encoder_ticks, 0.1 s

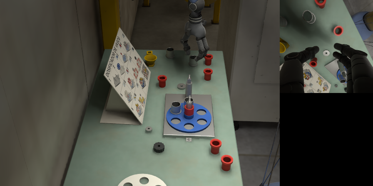R joints 102 68 -118 130 -74 -8 16, 525 -401 973, 0 1 -100, -69 73 1, 45, tips 0 -34 176, 15 33 178, -15 33 178. Torso joints 821. Base. Camera 763 1291 2009, 2 -80 -60, -100 0 -3
3203,2824,704,3525,1210,1961,2230,45,0,-34,176,15,33,178,-15,33,178,821,0,0,2048

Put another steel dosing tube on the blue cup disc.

3201,2882,690,3503,1213,1947,2173,44,0,-34,176,15,32,178,-15,33,178,821,0,0,2048
